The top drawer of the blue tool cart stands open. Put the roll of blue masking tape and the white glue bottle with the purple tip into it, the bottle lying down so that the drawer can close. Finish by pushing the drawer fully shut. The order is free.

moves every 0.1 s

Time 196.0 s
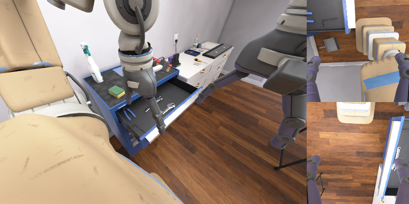C545 R541543281500600500430500571126t500426646i500574647e549477216 L492559295500600500570500429126t500575646i500426647e435478314

R500499498 L500499498
R500502498 L500502498e498500493
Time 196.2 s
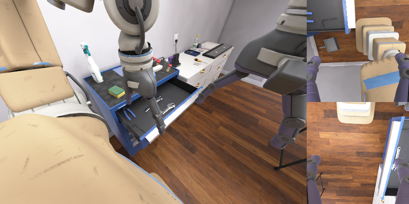C545 R541543281500600500430500571126t500426646i500574647e549477216 L492560295500600500570500429126t500575646i500426647e435478314

R500509498e500511501 L500509498e494503484
R500517498e500518501 L500516498e495512486
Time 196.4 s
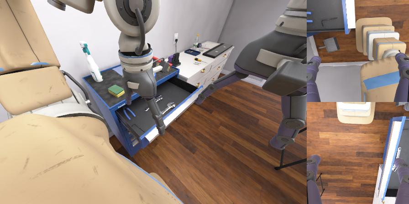C545 R541543281500600500430500571126t500426646i500574647e549476216 L492560295500600500570500429126t500575646i500426647e434476310

R500521498e501522502 L500520498e498519495
R500519499e501521502 L500519499e500521500
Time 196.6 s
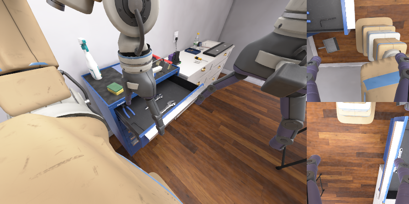C545 R541544281500600500430500571126t500426646i500574647e550476216 L492560295500600500570500429126t500575646i500426647e434475309

R500514499e499518501 L500515499e499518500
R500507498e499510500 Le499510499
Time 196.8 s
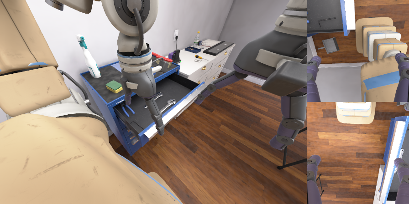C545 R540543280500600500430500571126t500426646i500574647e549477216 L492560295500600500570500429126t500575646i500426647e433476309

Re500503500
hold
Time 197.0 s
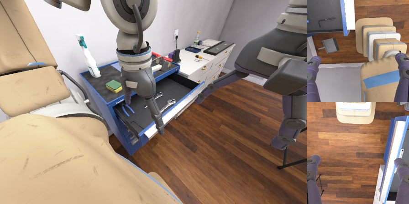C545 R540543280500600500430500571126t500426646i500574647e549477216 L492559295500600500570500429126t500575646i500426647e433476308

hold
hold
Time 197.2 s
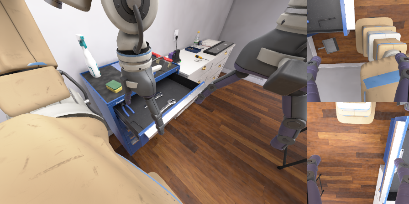C545 R540543280500600500430500571126t500426646i500574647e549477216 L492559295500600500570500429126t500575646i500426647e433476308

L498501511501496500500t500489500i500511500e500506511
L495502524502491499500t500488500i500512500e499512522
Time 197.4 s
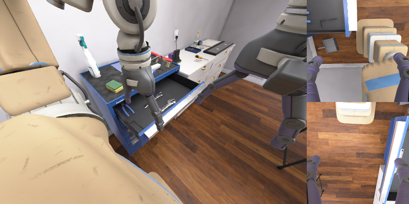C545 R540543281500600500430500571126t500426646i500574647e549477216 L491560299501600500573500432119t500568647i500433647e433477310

L493503536502487499500t500489500i500511500e496515524
L492503545503484499500t500493499i500503499e494513518
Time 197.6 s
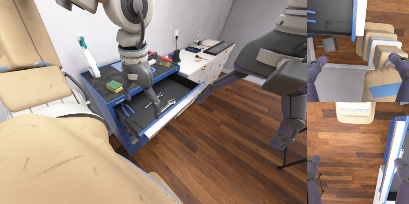C545 R540543281500600500430500571126t500426646i500574647e549477216 L489561307501600501580500440106t500562646i500439647e432481316

L491504551503481499500i500504500
L491504552504480499500t500503501i500505501
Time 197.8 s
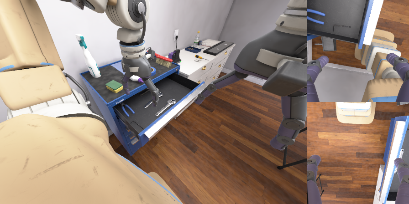C545 R540543280500600500430500571126t500426646i500574647e549477216 L487562319502600503588499452102t500559646i500440647e430484319

L490505552505481500500t500491502i500524501
L490505553505481500500t500499501i500505501
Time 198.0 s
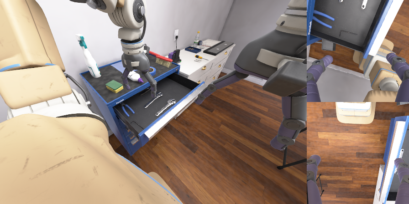C545 R540543280500600500430500571126t500426646i500574647e549477216 L485563330502600505594500465087t500556648i500452648e429486321

L489505553504481499500t500484500i500521499
L488505552504481499500t500503498i500489498e501503504
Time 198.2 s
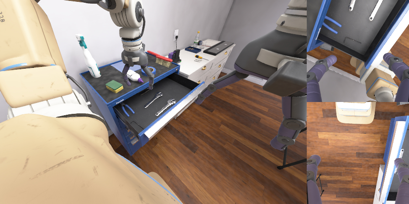C545 R540543280500600500430500571126t500426646i500574647e549477216 L483565342502600507598500479076t500550648i500458648e429488323

L487506552505481499500e505500502
L487506552505481499500t500508499i500485499
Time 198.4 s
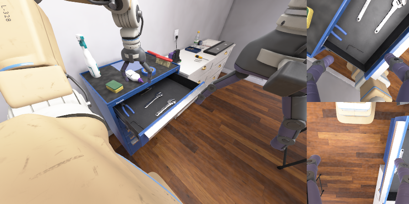C545 R540543280500600500430500571126t500426646i500574647e549477215 L480566353501600509600500493093t500557646i500446647e429488324

L486506551505481500500
L485507553505481500500
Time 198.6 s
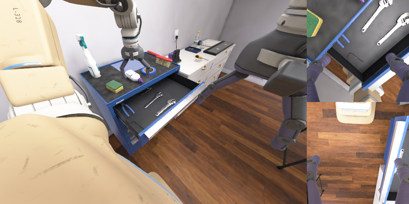C545 R540543280500600500430500571126t500426646i500574647e549477215 L477568365500599512600500507098t500558646i500443647e431489326

L485508553505481499500
L485508551504482499500
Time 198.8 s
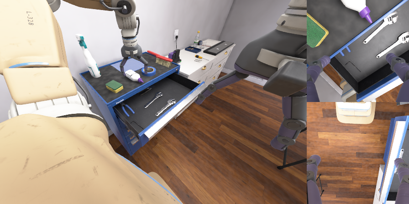C545 R540543280500600500430500571126t500426646i500574647e549477215 L473570376499599514598498521099t500558646i500443647e434491329

L484508551504482499500
L484508551505481499500
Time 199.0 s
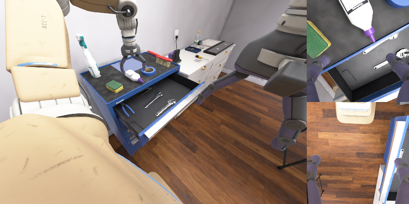C545 R540543280500600500430500571126t500426646i500574647e549477215 L470572388497599515594497534099t500558646i500443647e437493332

L484508550505482499500e523519519
L485507544504484499500e525521519
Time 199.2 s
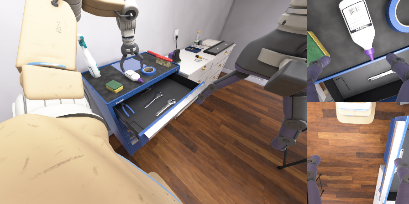C545 R540543280500600500430500571126t500426646i500574647e549477215 L466574398496599517589496546099t500558646i500443647e442497336

L489505534503487500500e523518514
L493502523503491500500
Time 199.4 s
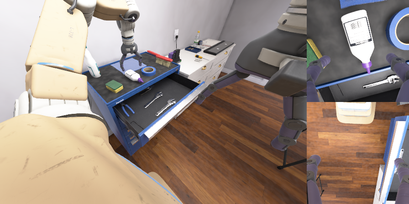C545 R540543280500600500430500571126t500426646i500574647e549477215 L464576405495598518585495553099t500558646i500443647e447501339

L497500511
L498499502
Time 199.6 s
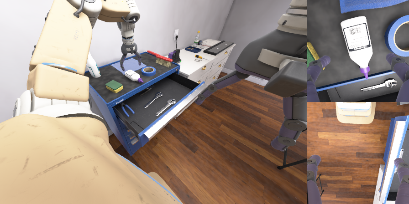C545 R540543280500600500430500571126t500426646i500574647e549477215 L463576407494598518583495555099t500558646i500443647e449502340

hold
hold
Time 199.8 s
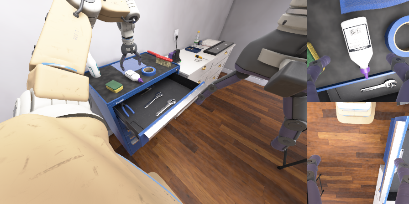C545 R540543280500600500430500571126t500426646i500574647e549477215 L463576407494598519583494555099t500558646i500443647e449502340

R500499498
hold
L500498497
L500497496
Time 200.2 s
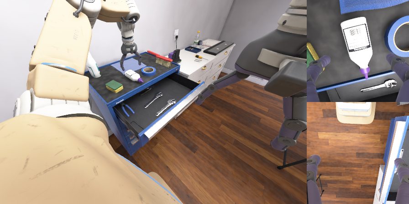C545 R540543280500600500430500571126t500426646i500574647e549477215 L463576407494598519583494555099t500558646i500443647e449502340

hold
hold
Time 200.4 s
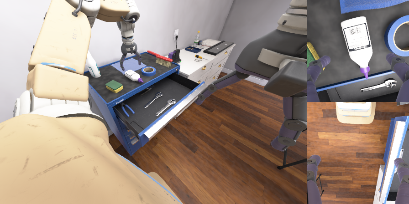C545 R540543280500600500430500571126t500426646i500574647e549477215 L463576407494598519583494555099t500558646i500443647e449502340

hold
L499510500
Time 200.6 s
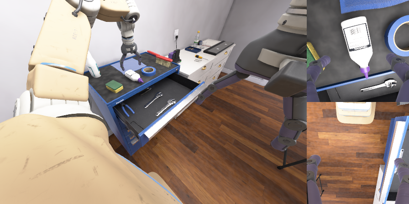C545 R540543280500600500430500571126t500426646i500574647e549477215 L463576407494598519583494555099t500558646i500443647e449502340

L499522503
L499528504
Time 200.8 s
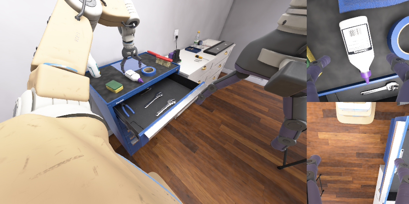C545 R540543280500600500430500571126t500426646i500574647e549477215 L463583408494598519583495555099t500558646i500443647e449504342

L498528504
L498525503
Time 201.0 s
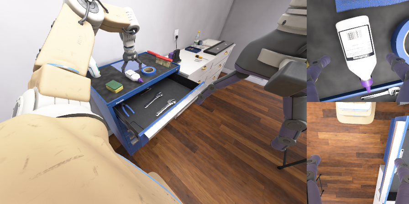C545 R540543280500600500430500571126t500426646i500574647e549477215 L463589409494598519583495555099t500558646i500443647e448508343

L499523503t500493500i500506500
L499519502t500487500i500512500
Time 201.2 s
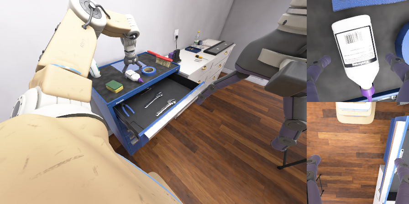C545 R540543280500600500430500571126t500426646i500574647e550477215 L463594410494598519583495555092t500554646i500446647e448511345

L499515502i500512500
L499508500i500512500
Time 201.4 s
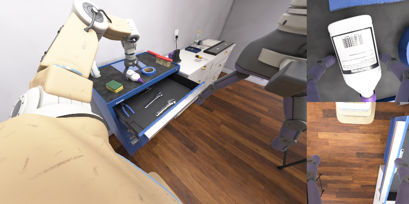C545 R540543280500600500430500571126t500426646i500574647e549477215 L462597411494598519583495555078t500547646i500452647e449513345

Lt500497500i500512500
Lt500497500i500505500
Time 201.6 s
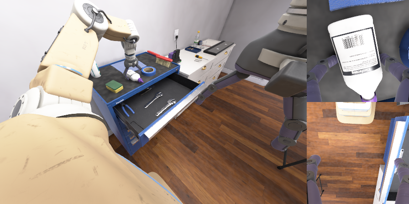C545 R540543280500600500430500571126t500426646i500574647e549477215 L462598411494598519583495555068t500545646i500460647e448513346

Lt500494500i500505500
Lt500492500i500504500
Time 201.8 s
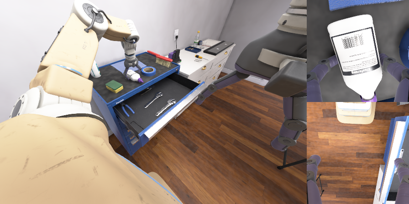C545 R540543280500600500430500571126t500426646i500574647e549477215 L462598411494598519583494555064t500542646i500461647e448513346

Lt500499500i500508499
L500497498t500492499i500520496
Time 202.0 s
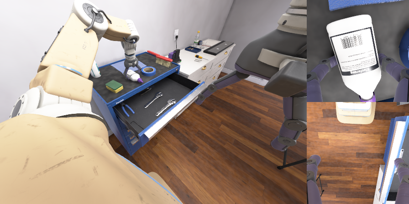C545 R540543280500600500430500571126t500426646i500574647e549477215 L462598411494598519583494555061t500541646i500463646e448513346

L500491498t500482496i500533491
L500482498t500476495i500535489
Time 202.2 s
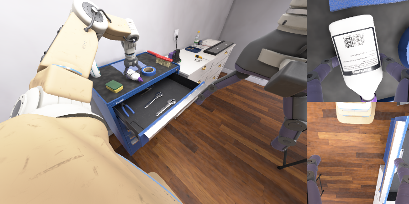C545 R540543280500600500430500571126t500426646i500574647e550477215 L462596411494598519583494555057t500540646i500467646e448513345

L500475497t500474494
L500472497t500479496i500529492
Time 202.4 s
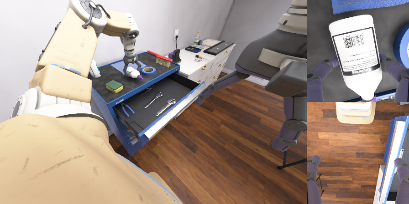C545 R540543280500600500430500571126t500426646i500574647e550477215 L462591411494598519584494555056t500539646i500467646e449510344

L500476498t500484497i500524494
L500483498t500487498i500519496
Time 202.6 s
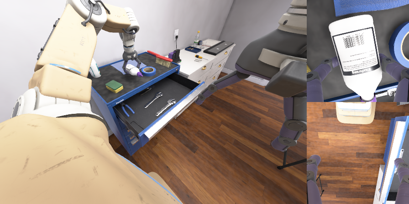C545 R540543280500600500430500571126t500426646i500574647e550477215 L462586411494598519583494555056t500540646i500467646e450508343

L500491498t500489499i500517497
Lt500490499i500515497
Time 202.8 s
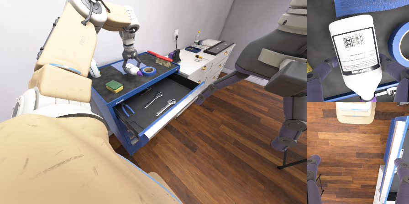C545 R540543280500600500430500571126t500426646i500574647e549477215 L462585411494598519583494555057t500540646i500466646e450507343

Lt500491499i500515497
hold
L501497496500499500500t500486498i500520496
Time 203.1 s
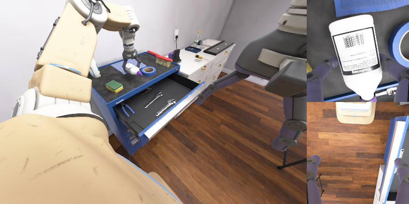C545 R540543280500600500430500571126t500426646i500574647e550477215 L462585411494598519583494555058t500540646i500466647e450507343

L505497487500494500500t500477495i500531490
L509497476500489500500t500474494i500536488
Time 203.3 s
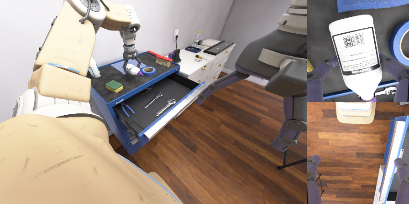C545 R540543280500600500430500571126t500426646i500574647e550477214 L464585408493598518580494560056t500539646i500466646e450506342

L513497468500485500500t500473493i500537487e489496497
L515496463500482500500
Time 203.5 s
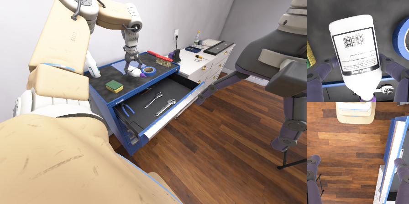C545 R540543280500600500430500571126t500426646i500574647e550477215 L466585403492598518574494567056t500539646i500467646e446505341

L515496462500481500500
L516496463500482500500
